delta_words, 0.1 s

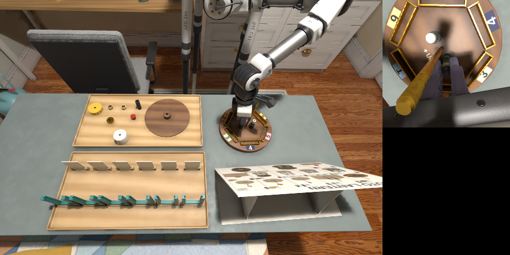R 225 629 413, 21 98 -4, -22 0 -98, 13. Base. Camera 1509, 2 86 51, 100 -2 0

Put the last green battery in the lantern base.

R down 6 close 13 B500500500
